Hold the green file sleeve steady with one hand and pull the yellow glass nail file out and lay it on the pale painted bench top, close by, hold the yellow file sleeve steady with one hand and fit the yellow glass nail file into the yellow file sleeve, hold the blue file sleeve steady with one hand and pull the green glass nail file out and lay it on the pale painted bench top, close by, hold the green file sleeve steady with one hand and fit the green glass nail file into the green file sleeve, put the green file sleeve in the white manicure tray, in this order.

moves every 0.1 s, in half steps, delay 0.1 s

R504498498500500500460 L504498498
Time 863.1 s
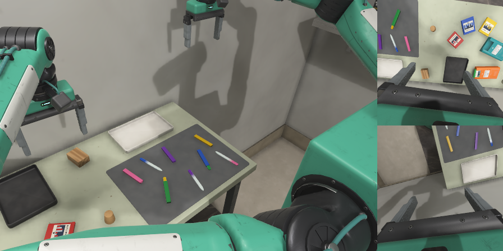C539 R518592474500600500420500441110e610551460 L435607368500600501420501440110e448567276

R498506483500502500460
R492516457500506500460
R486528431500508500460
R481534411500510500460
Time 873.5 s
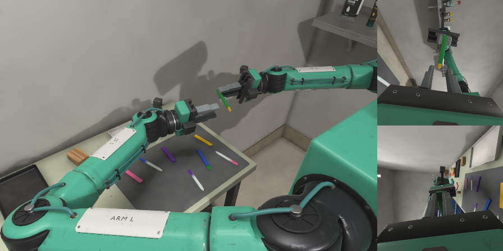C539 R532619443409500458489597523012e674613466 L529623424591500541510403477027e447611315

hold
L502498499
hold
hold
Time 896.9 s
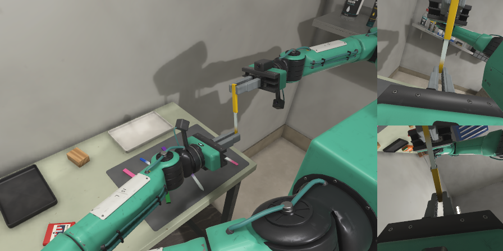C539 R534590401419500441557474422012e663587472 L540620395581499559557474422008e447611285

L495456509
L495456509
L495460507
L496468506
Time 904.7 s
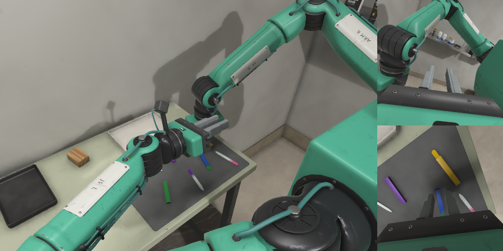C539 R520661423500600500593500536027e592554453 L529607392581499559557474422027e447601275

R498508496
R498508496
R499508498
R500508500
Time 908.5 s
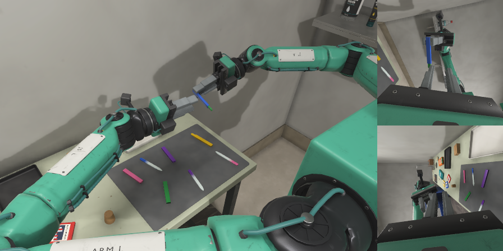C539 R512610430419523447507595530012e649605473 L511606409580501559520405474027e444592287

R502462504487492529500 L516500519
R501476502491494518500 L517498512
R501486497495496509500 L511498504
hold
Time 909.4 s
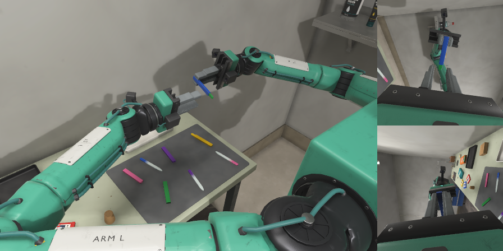C539 R512601431420500441485597521012e647622468 L514606414580501559516403480027e443592293

L538500504499500498500
R502498499 L546500507
L543500510
L530500512e500496531
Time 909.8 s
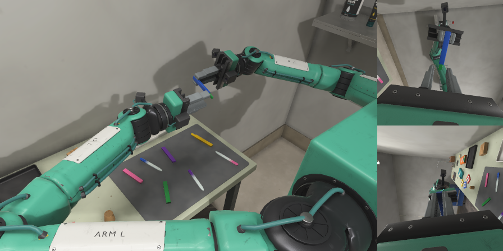C539 R512601431420500441485597521012e647622468 L521606415581500559515403481027e443593296

L521498512e500494527
L512498507e500504513
L507498501e500506504
Le499498503
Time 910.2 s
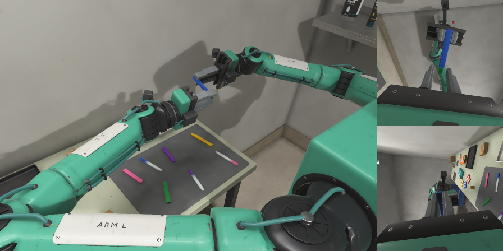C539 R512601431420500441485597521012e647622468 L525606417580501559515403481027e443593300

hold
hold
hold
hold
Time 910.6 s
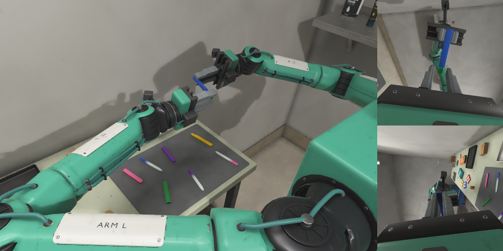C539 R512601431420500441485597521012e647622469 L525606417580500559515403481027e443593300

L501498497
L501498497
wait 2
L501498497500500500473
hold
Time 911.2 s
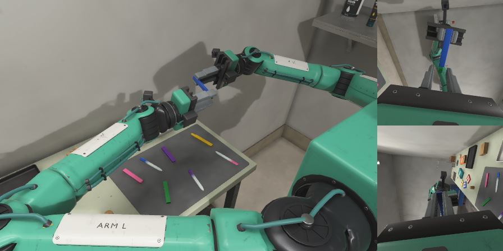C539 R512601431420500441485597521012e647622469 L524606417580500559515403481027e443593300

hold
hold
L506500495
L514502487
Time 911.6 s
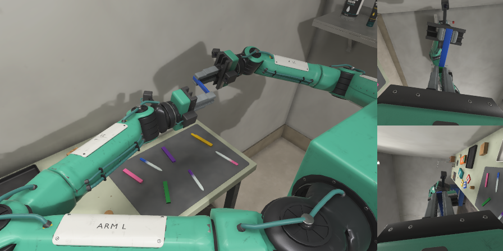C539 R512601431420500441485597521012e647622469 L524606417580500559515403481008e443593300

L519506475
L527510464
L534512455
L541514447
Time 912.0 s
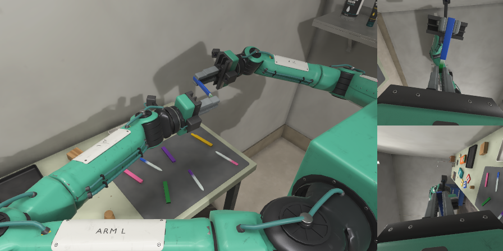C539 R512602431420500440485597521012e647622469 L528608413580500560515403481008e443594297

L541514447
L535512454
L525508465
L514504482
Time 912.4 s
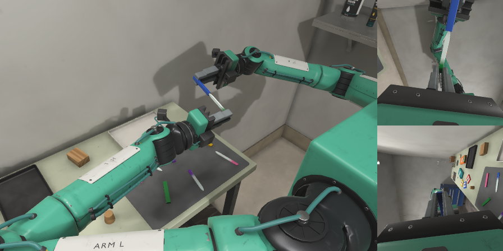C539 R512601431420500441485597521012e647622469 L536611402580500560515403481008e444598290

hold
hold
hold
hold
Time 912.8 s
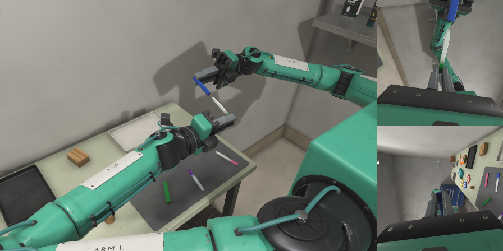C539 R512601431420500441485597521012e647622469 L537612400580500559515403481008e444598289

R517506507502502495500 L491498491
R530516516506504486500 L480498483
R526532507511508472500 L474498475
R514546493516510461500 L472498469
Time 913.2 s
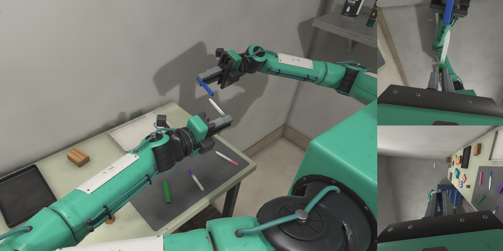C539 R516604434419508443492597524012e651619469 L534611398580500560515403481008e444597286

R505554487517512454500 L465498464
R501556484518514451500 L462498459
R501558484520514450500 L460498455
R505556487520514450500e451364500 L461498452
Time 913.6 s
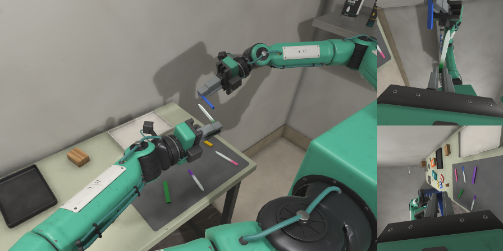C539 R516616431422541453526590534012e651595474 L526611390580500560515403481008e447595274

R506556486520514450500e436378491 L461498452
R506556486520514450500e425392483 L461498452
R506554486518514451500 L461498452
R507554488518514451500 L459498453
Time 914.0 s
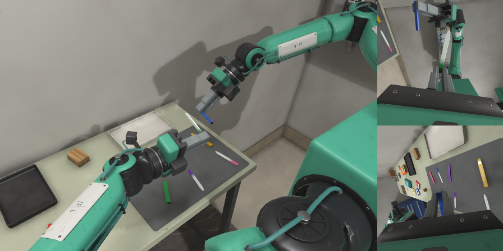C539 R517628428438572468560569541012e639570472 L517611380580500560515403481008e451593260

R509552487518514451500 L464496458
R509552487520514450500 L467498460
R511548486521514452500 L474498466
R511550486519514453500 L476498469
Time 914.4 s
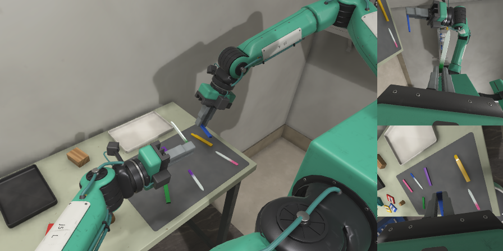C539 R518641425471595487586532541012e614553463 L508611370580500560515403481008e458591246

R511560486517514454500 L481498476
R511572486516512456500 L486498480
R509578491511506472500e419524466 L490498485
R505576496505502488500e450534484 L492498488
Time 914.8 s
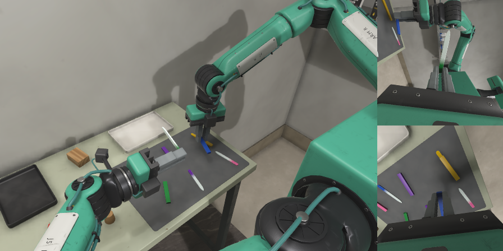C539 R520656422499600500594501535012e594555454 L504611365580500559515403481008e461590242

R504562498
R504540500
R502518499
R502504499
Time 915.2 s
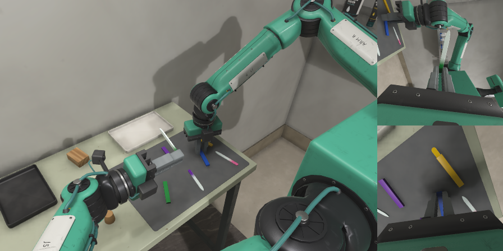C539 R520666422500600500594500535012e591560454 L504611365580501559515403481008e462590241

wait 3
R502500499
hold
L503498501
hold
hold
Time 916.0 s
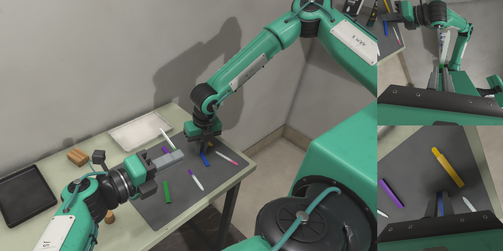C539 R520666422500600500594500535012e590560454 L504611365580500559515403481008e462590241

hold
R502500499500500500515
hold
hold
R502500499
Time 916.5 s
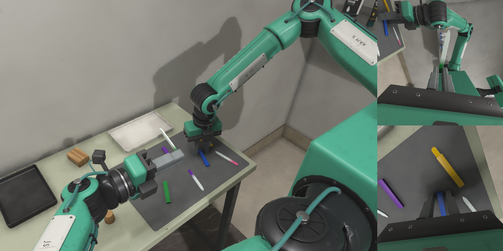C539 R520666422500600500594500535027e590560454 L504611365580500559515403481008e462590241

R502488499 L504504518493498504500
R502468499 L508516547482494513500
R511448508 L510530580473490522500
R528438522 L510540602463486529500e445496596
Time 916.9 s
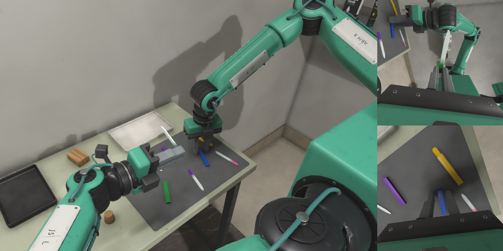C539 R520660422500600500594500535027e593557454 L504615374578514561523403493008e457591249

R546438535e531478509 L508546616458484532500e441480625
R556442546e573466522 L508546621457482534500e445456647
R563446552e583470524 L509548623455482535500e456430666
R567446554 L509546623455482535500e474398684
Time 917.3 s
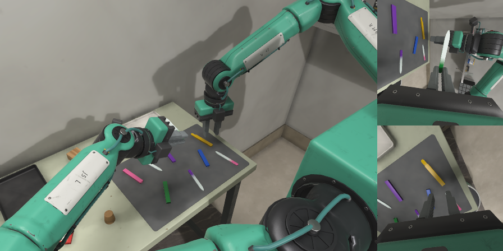C539 R531648432500600500594500535027e608549459 L506626399563551559544414526008e445582279

R566448552 L507546619455482535500e500384696
R566448552 L503546616454482538500
R565446551 L503546615454482538500
R565448551 L503544615454482538500
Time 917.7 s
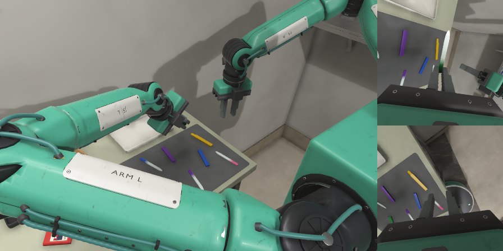C539 R545637443500600500594500535027e627544462 L507636425540581543558441557008e450559321

R565448551 L503544615455482535500
R565448551 L502542613455482535500
R563448552 L502544613456484537500
R559450549e571494494 L502548608458484536500
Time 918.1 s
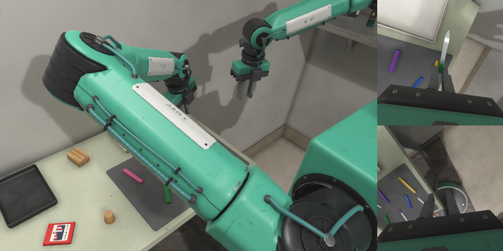C539 R557627453500600500594500535027e642542463 L507644447517597519560475576008e465553351

R552458542e558496492 L505560582467488527500
R543464533 L503576543481492516500e560582577
R531470523 L499580512e518576538
R520476514 L496562497
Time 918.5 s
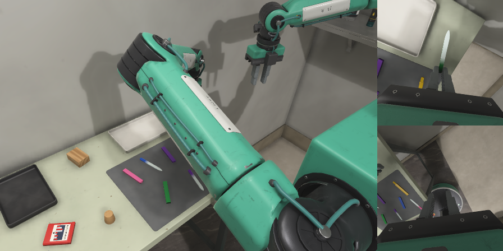C539 R568619462500600500594500535027e656541461 L508658462500600499556501583008e486564378

R513486509 L497536495500500500500
hold
hold
R498498496
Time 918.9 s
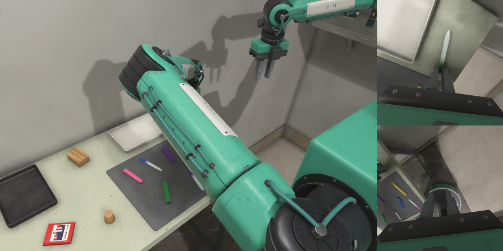C539 R570617464500600500594500535027e661542461 L508665461500600499556501583008e486570380

L498498496
hold
hold
R498498496 L497498495
R496498495
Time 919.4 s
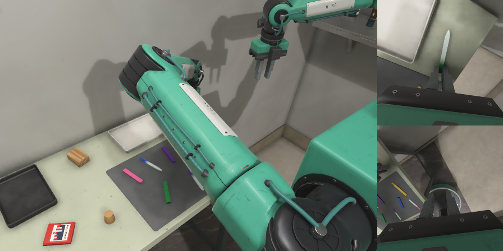C539 R570617464500600500594500535027e660542461 L507665461500600499556501583008e486570380

L496498495
hold
hold
hold
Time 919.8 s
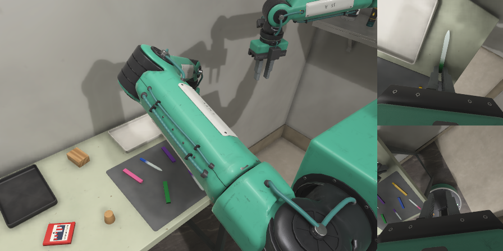C539 R569617464500600500594500535027e660541461 L507665461500600499556501583008e486570379

L501500497
L501504497
L501508497
L499508498
L498508496
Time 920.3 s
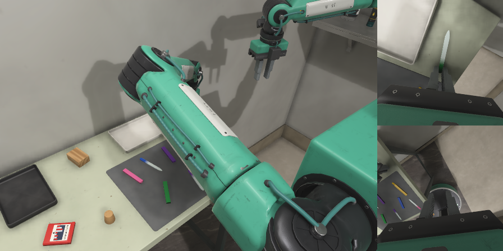C539 R569617464500600500594500535027e660541461 L507667461500600499556501583008e486571380

L499498498
hold
hold
L500498496
